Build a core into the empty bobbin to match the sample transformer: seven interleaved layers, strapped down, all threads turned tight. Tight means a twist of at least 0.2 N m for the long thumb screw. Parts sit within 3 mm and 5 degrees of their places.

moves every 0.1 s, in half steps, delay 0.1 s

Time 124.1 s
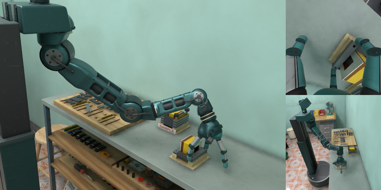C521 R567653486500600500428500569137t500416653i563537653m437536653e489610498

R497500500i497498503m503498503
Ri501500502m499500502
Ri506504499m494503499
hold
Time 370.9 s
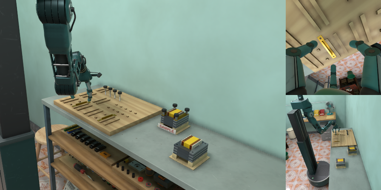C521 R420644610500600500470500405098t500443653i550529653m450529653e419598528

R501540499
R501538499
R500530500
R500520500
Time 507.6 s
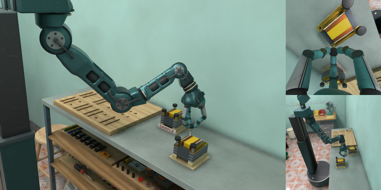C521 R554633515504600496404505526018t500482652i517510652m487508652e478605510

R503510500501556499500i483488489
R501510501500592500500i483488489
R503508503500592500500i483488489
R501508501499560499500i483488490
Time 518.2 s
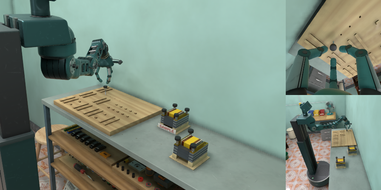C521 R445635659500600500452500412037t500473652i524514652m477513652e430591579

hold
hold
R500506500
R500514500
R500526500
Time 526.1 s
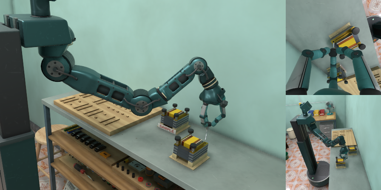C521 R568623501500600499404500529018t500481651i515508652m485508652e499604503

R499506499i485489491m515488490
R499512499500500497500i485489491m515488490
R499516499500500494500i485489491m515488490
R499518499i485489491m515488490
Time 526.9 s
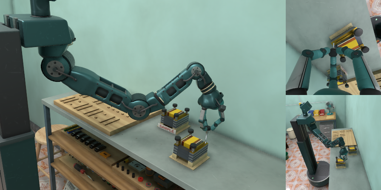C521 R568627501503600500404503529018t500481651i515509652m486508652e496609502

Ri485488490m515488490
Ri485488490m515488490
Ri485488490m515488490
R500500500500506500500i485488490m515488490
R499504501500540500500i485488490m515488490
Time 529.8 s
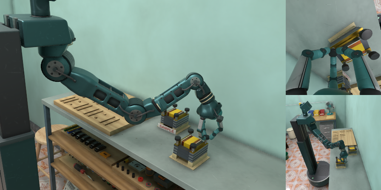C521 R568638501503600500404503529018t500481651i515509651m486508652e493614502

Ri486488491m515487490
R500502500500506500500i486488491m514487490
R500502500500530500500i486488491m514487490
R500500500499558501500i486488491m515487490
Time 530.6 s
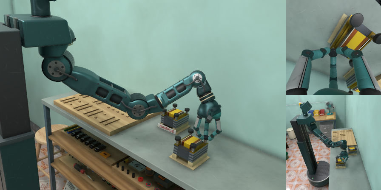C521 R568639501502600499434502575018t500481651i515508651m485509652e496609507

R501498499500590500500i486488491m515486490
R501496499499574499500i486488491m515486490
R501494499497544500500i486488491m515486490
R501490499i486488491m515486490
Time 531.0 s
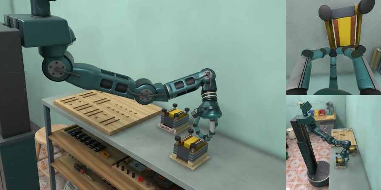C521 R568639501501600497493503600018t500481651i515508651m485509652e502593510

Ri486488491m515486490
Ri486488491m515486490
Ri486488491m515486490
Ri486488491m515486490
Rt500510495i489491494m512490493
Rt500504498i496497498m504496498
Rt500499500i501500500m499500500
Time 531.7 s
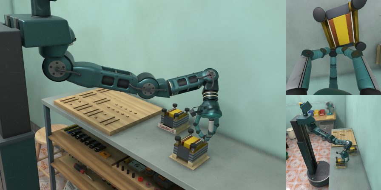C521 R568639501500600497500503600019t500481651i515509652m485509652e503589510

Rt500499500
Rt500498500i501501499m499501499
Rt500497500i501501499m498501499
Rt500494501i506503500m494503500
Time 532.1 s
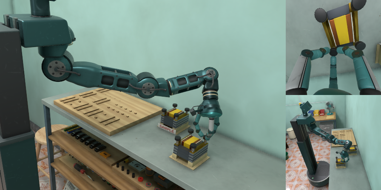C521 R568637501501600497500503600023t500480651i517510652m483510652e503589510

Ri506504501m494504501
Rt500496501
hold
hold
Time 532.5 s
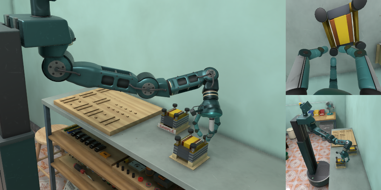C521 R569637501501600497500503600035t500474652i523513652m478513652e503589510

Rt500499500
R500502500
hold
R497502500
hold
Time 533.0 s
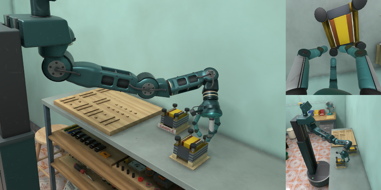C521 R568638501501600497499503600037t500473652i523513653m477513653e503589510

hold
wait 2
R500494500t500503500i497499500m503498500
R500486500t500508500i493496500m507496500
R500474500501494499500t500504500i497498500m502499500
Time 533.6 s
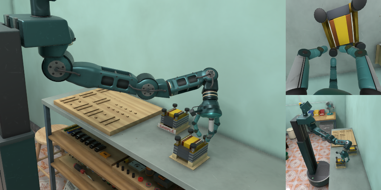C521 R568638501501600497499503600036t500473652i523513653m477513653e503590510

R500464500501486501500t500508497i489494495m511494495
R499464499500470503500t500502500i498499500m502499500
R500468500501452501500t500503501i497498501m503498501
R500486500501436501500t500501502m500500502
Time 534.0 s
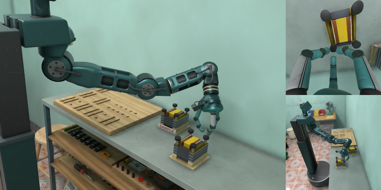C521 R568631501500600498488502599018t500482651i514508650m485508650e503590510

R500496500501428501500t500502499i497498499m503498499
R499502499500424503500t500514493i483490490m517490490
R501500499501422501500t500502500i499500500m501499500
R501500499501422501500t500505498i494496497m506497497
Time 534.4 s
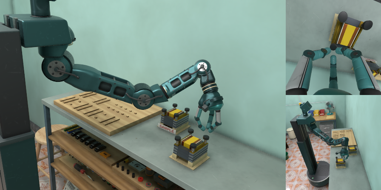C521 R568629501500600499441501581009t500486650i511506650m489506650e499601508

R499498499501424501500t500508496i489494493m511494493
R499506499500430500500t500496502i505503503m495503503
R501512499501440499500
R500516500503458500500i507504504
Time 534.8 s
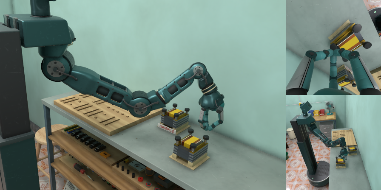C521 R568629501500600499407500537000t500491649i507504649m493504648e497608504

R500512500503474500500
R500508500500488500500
R500502500500496500500
hold
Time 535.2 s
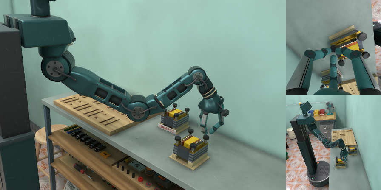C521 R569632501500600500401500516014t500484652i513508652m487508653e496610501

hold
hold
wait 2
R499514501
R499528501
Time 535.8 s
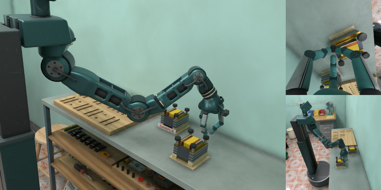C521 R568632501500600500401500515015t500484652i513508652m486508653e496610501

R500530500
R500522500500508500500
R499512499500550500500
R500512500501594501500
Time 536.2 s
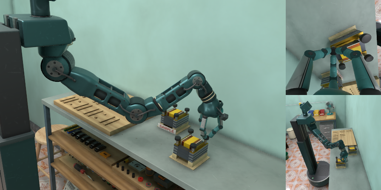C521 R568636501500600500402500517014t500484652i513508652m486508652e494612501

R501512501500616503500
R501512501499620501500
R501510499499614501500
R501510499499606501500t500501500
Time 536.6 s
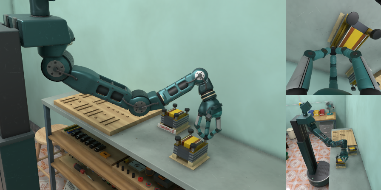C521 R568636501500600501440499580015t500484652i514508652m487508652e498605507

R501500499497548503500
R501486499499466501500
R500478500500412500500
R497484497500392500500
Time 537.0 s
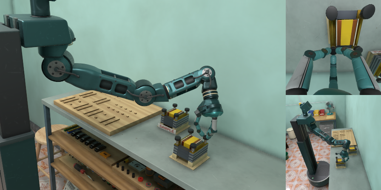C521 R569635501500600501467499595015t500484652i514508653m486508653e501598508

R497500497499384499500
R499522499499382499500
R500530500500416500500
R501520499500506500500
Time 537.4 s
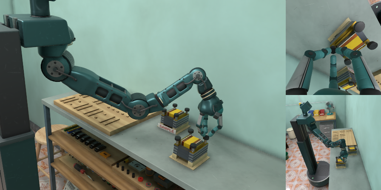C521 R568635501500600500408500540015t500485652i514508653m486508653e495611503

R499512499501584501500t500499500
R500510500501618501500
R500510500500622503500
R500510500499614501500t500499501
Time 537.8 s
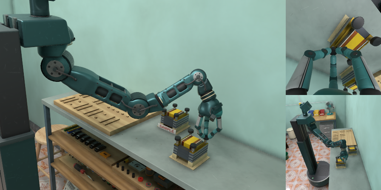C521 R568636501501600501428499570015t500484652i514508653m486508652e497608506

R500506500497594503500
R500494500497524503500
R500482500499450501500
R500478500499406499500
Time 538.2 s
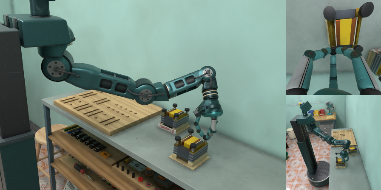C521 R568636501500600501476499597016t500484653i514508653m486508653e501596509

R497486497499388499500
R497506497500382500500t500501500
R500526497500382500500
R501528499499442499500
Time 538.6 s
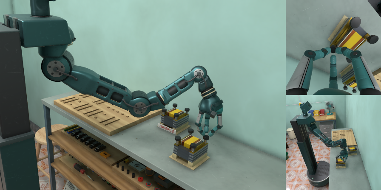C521 R568634501500600501415499553015t500484653i514508653m486508653e496609505

R500516500500536500500
R499512501501600501500
R500512500500620503500
R500510500500618503500
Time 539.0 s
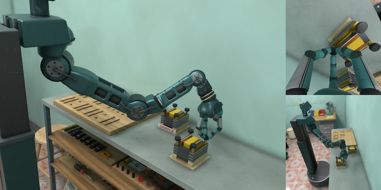C521 R568636501501600501419500558015t500484653i514508653m486508652e496609505

R500510500499614501500
R500504500499578501500t500500499
R500490500497500503500
R500478500499432501500
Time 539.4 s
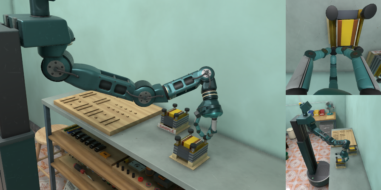C521 R568636501501600501479499598016t500484653i514508653m486508653e501596509

R499480499499398501500
R496492499499386499500
R497512497499384499500t500500501
R500530497500392500500
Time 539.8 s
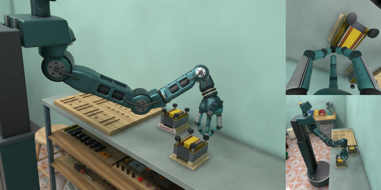C521 R568633501500600501424499565015t500484652i514508653m486508653e497607506

R501526499500468500500
R500512500500560500500
R499510501501610501500
R501510501500620503500
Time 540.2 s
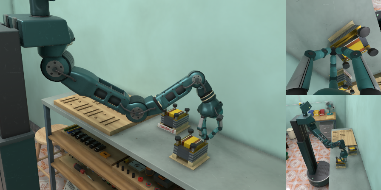C521 R568636501501600500411500545016t500484653i514508653m486508653e495611504

R500510500499618501500
R500510500499612501500
R500500500499556501500
R500486500497474503500m501499500
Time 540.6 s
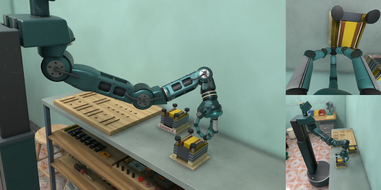C521 R568637501501600501473499596016t500484653i515508653m486508653e501598508

R500478500497434500500t500501499i498499499
R497482497497454500500
Ri499500500
R499498499500498500500t500499500
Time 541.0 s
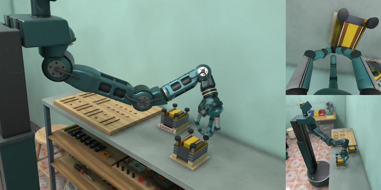C521 R568633501500600500450500587014t500485652i513508652m487508653e499602508

Ri501500500m499500500
hold
R500500500500494500500
R499500501500472500500
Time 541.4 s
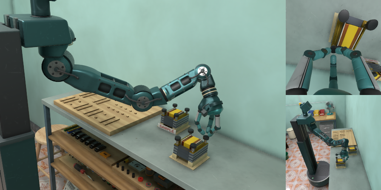C521 R568633501500600500449500586015t500484652i514508652m486508653e499602508

R499500501500450500500
R500500500500442500500
R501504499500434500500
R500520500501412501500
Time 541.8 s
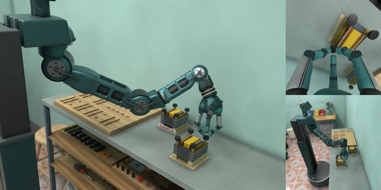C521 R568633501500600500426500567015t500484652i514508652m486508653e497607506

R500530500500420500500
R499522499500498500500
R499510499500578500500
R500510500501616501500t500501499i499499499m502499499
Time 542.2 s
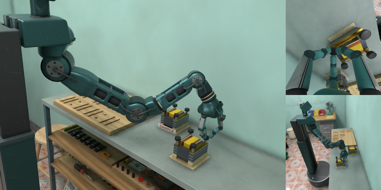C521 R568636501500600500406500534016t500483652i514508652m486508652e495612503

R501510501500620500500t500505498i494497497m506496497
R501510499499614501500t500506498i494496497
R501506499499600501500
R501496499497532500500
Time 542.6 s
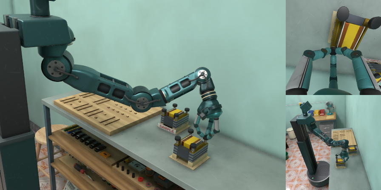C521 R568637501501600501461499592014t500484652i513508651m487507651e500601508

R501482499497456500500i494497498m506497498
R499478499499408501500t500502499i494496497m506496497
R497484497500390500500t500503499i493496497m506497498
R497504497500384500500t500495502i505503503m494503503
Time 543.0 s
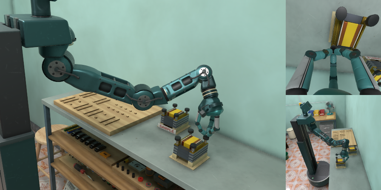C521 R569634501500600501447499585003t500489650i508505650m492505649e499602508

R500524497499382499500
R501530499499432499500
R500518500500526500500i503502501
R500516500501594501500m497502502
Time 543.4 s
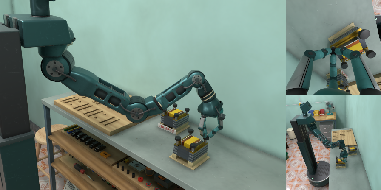C521 R568636501501600500404501527011t500484652i512507652m489506651e495612502

R501514501500620503500m496503503
R503512500500620503500m494503504
R503512500499614501500m493504504
R501508499496584502500m492505505
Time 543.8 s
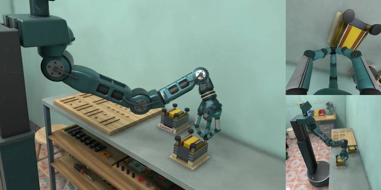C521 R568636501500600502448499586012t500484652i514508652m490506650e499603507

R501494499496508502500t500500501
R501482499499438501500m491505506
R500482497499400501500m495503502
R497490497499388501500m502499499
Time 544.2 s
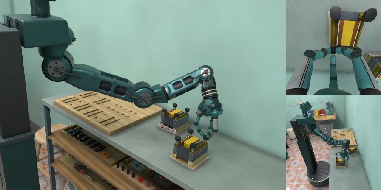C521 R569635501500600501459499591017t500484653i514508652m484510654e500600508

R497510497500382500500m504498498
R499528499499388499500
R500528497499460499500m502499499
R500514500500552500500t500500499
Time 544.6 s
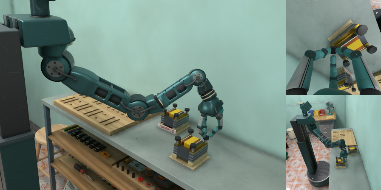C521 R568636501500600500405500531016t500484653i514508652m485509653e495611502

R499510501501606501500
R500510500501620501500
R500508500499618501500t500501500m501499499
R500508500499612501500
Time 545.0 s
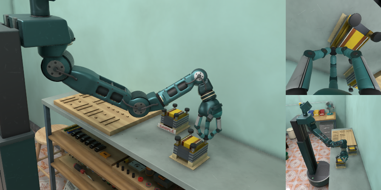C521 R568637501500600501436499577017t500483652i514508652m485508653e497606506

R500500500m502499499
R500486500499484501500t500501500i499499500
R500476500499424501500
R497482497497396500500
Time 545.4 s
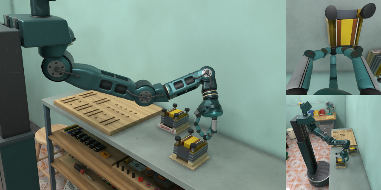C521 R569636501500600501470499595016t500484653i514508653m486508652e501598508

R497496497497384500500m500500501
R497518497500382500500
R500530497500404500500
R500524497500488500500
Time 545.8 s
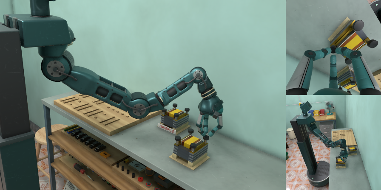C521 R568635501500600500410500543014t500484652i514508652m487508653e496610504

R499512499501572501500
R500512500501614501500m499500500
R503512500499622501500
R501512499497616503500m498501501
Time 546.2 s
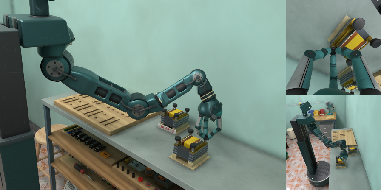C521 R568636501501600501425499566014t500484652i514508653m487507652e496608505

R501510499497608503500
R500510497499574501500
R500510497497532500500
hold
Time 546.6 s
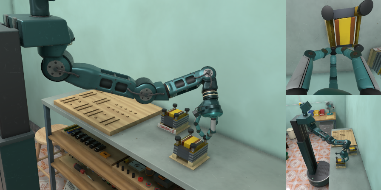C521 R568637501501600501487499599015t500485652i514508653m486508652e502593509

Rt500499501m499501501
hold
R499502499500482503500t500498501
R500494500500458503500
